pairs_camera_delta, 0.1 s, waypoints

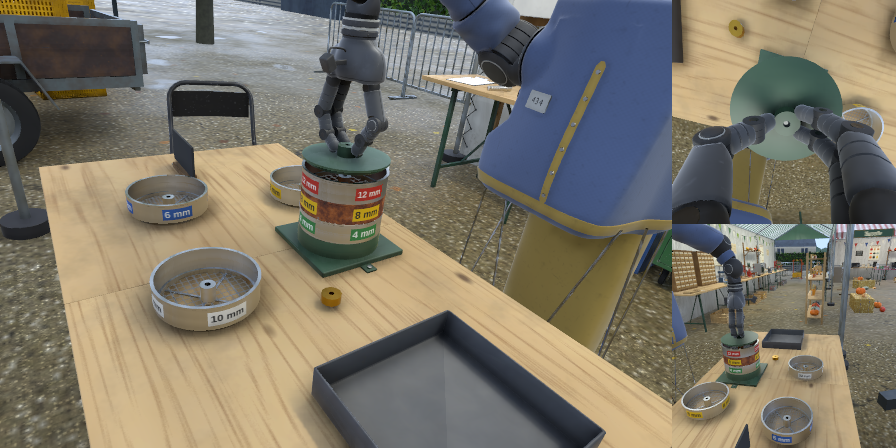R 24 -147 786, -8 88 46, -72 -38 59, 22, tips 0 -22 175, 15 23 177, -15 23 177. Camera 445, 9 -88 -46

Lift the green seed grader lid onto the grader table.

position x=-6 y=-42 z=-24 grip=-14 thumb thumb_x=+0 thumb_y=+24 thumb_z=-11 index index_x=+0 index_y=-18 index_z=-7 middle middle_x=+0 middle_y=-20 middle_z=-8
